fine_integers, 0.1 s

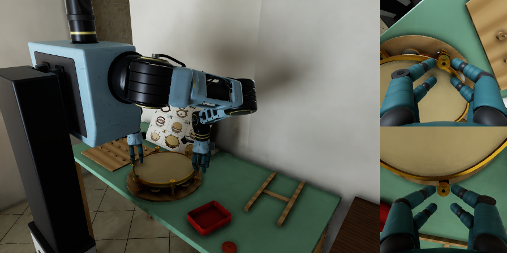R 452 -65 80, 0 0 -100, 92 39 0, 24, tips 18 -20 131, 19 20 131, -19 20 131, -19 -20 131. L 309 199 81, 0 0 -100, 52 85 0, 25, tips 19 21 131, 19 -20 131, -19 -20 131, -19 20 131. Base. Camera -268 -658 651, 68 62 -38, 67 -74 0
45197,-6519,7952,17330,26202,-54,2440,1840,-2046,13067,1857,2014,13087,-1857,2000,13109,-1857,-1998,13112,30945,19880,8118,8468,30237,-39,2496,1895,2088,13119,1857,-2028,13099,-1857,-2047,13113,-1857,2031,13114,0,0,0

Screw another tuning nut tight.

45446,-6451,7978,15607,27274,-46,2447,1839,-1961,13061,1857,2020,13081,-1857,1975,13027,-1857,-1974,13030,31061,20099,8123,6627,30691,-42,2466,1895,2091,13115,1857,-2037,13094,-1857,-1978,13122,-1857,1950,13123,13,-20,-1
